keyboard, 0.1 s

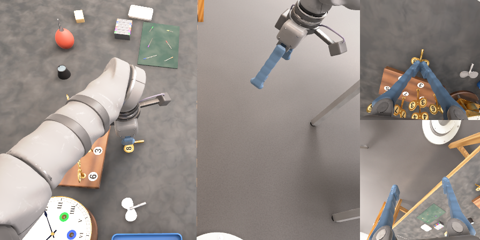R 307 512 447, 0 100 0, -67 0 -74, 124. L -58 666 294, 0 100 0, 20 0 -98, 0. Camera 702, 11 87 47, 99 -13 0

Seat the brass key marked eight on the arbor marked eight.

L> d2 f6 w1
